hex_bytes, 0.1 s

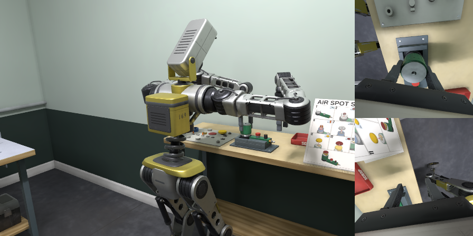R 444 377 1289, 0 100 0, -65 0 -76, 58. L 336 444 1536, 0 100 0, 84 0 54, 57. Base. Camera 536, -1 23 97, 100 6 0

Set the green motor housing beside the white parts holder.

8008008008008008007977FC806803800800800909800800800
